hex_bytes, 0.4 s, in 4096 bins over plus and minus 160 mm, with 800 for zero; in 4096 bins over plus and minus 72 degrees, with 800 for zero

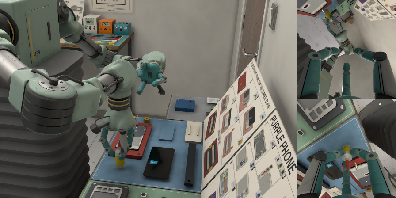R -76 530 825, 0 100 0, -34 0 94, 22, tips 0 -17 146, 17 10 147, -17 10 147. L -5 399 1062, -17 0 -98, 98 0 -17, 48, tips 0 32 146, 28 -16 146, -28 -16 146. Base. Camera 583, 1 40 92, 100 -2 0

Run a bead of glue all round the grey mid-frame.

7CB83461379D7BC7FFF28800800800800800800800800800800800800800800800A86800800800800800800800800800800800800
